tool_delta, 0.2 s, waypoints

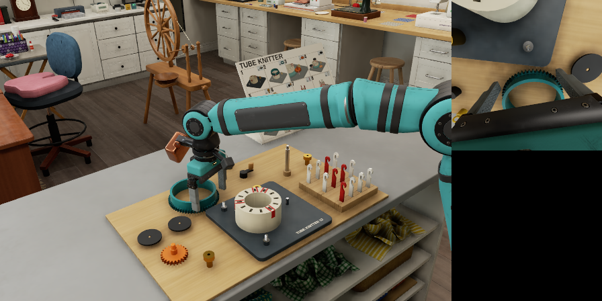R -75 633 949, 0 100 0, -57 0 -82, 110. Camera 674, -2 46 89, 100 5 0

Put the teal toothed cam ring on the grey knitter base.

R500500518500500501495
